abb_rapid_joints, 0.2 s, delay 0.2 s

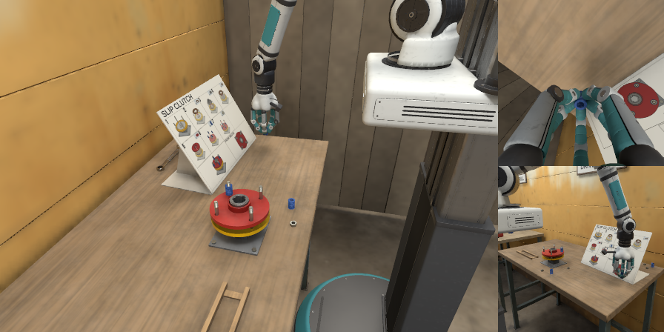R joints 32 57 98 0 25 -24, 503 -282 70, 0 0 -100, 99 -14 0, 15, tips 0 -16 147, 15 -5 147, 9 12 146, -10 13 146, -15 -5 147. Torso joints 893. Base. Camera 191 834 591, 28 -81 -51, -95 -30 -4
MoveAbsJ [32.5,56.6,98.1,-0.1,25.3,-24.3], vmax, fine, tool0;
g_MoveTo 14.9;
Set_thumb [0.0,-15.6,146.8];
Set_index [14.8,-4.7,146.9];
Set_middle [8.7,11.8,146.4];
Set_ring [-9.5,12.9,146.3];
Set_little [-15.5,-4.8,146.9];
Set_torso [893.0];
Set_base [0.0,0.0,0.0];

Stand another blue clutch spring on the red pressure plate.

MoveAbsJ [25.2,46.7,111.7,-0.1,21.7,-17.2], vmax, fine, tool0;
g_MoveTo 0.2;
Set_thumb [0.0,-11.2,144.5];
Set_index [8.1,-3.0,143.6];
Set_middle [5.2,7.3,143.4];
Set_ring [-5.9,8.3,143.3];
Set_little [-8.7,-3.1,143.5];
